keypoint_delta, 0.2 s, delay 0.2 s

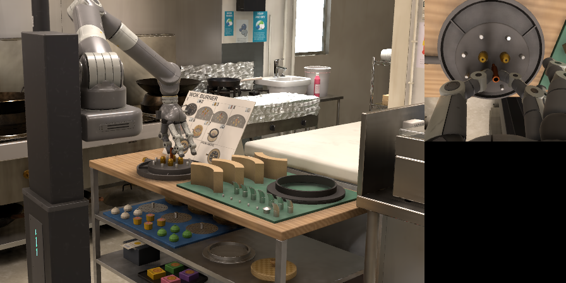R -150 537 2364, 4 100 -5, 65 -6 -76, 6, tips 0 -15 175, 30 95 176, 0 14 177, -30 98 175. Camera 632, 0 21 98, 100 -1 0

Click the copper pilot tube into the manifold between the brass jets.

R500515502503499495495500504t500521489i500500500m500466480
